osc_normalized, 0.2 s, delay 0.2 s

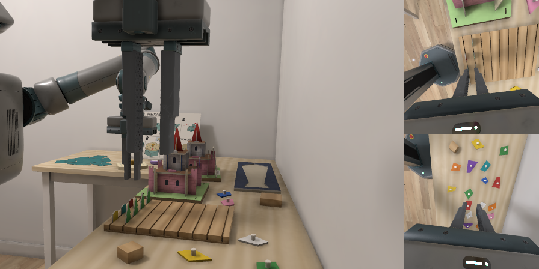R 561 -459 288, 0 0 -100, 96 -27 0, 30. L 459 31 126, 1 1 -100, 97 -22 0, 18. Base. Camera 600 -832 340, 6 99 -11, 100 -6 3

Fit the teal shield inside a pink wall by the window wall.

[0.000, 0.000, 0.000, 0.000, 0.000, 0.000, 0.53, -0.008, -0.007, -0.035, 0.000, 0.000, 0.000, 0.72, 0.000, 0.000, 0.000]
